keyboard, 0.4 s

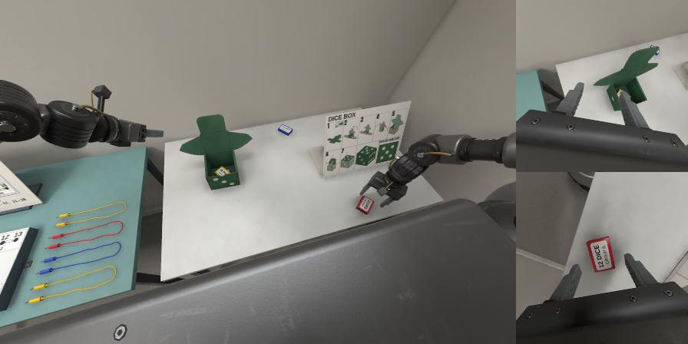R 480 688 318, -7 99 -8, -77 -1 63, 76. L -345 404 419, 20 72 66, 96 0 -29, 62. Base. Camera 764, 0 84 55, 100 0 0

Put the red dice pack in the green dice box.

R> d1 f9 s1
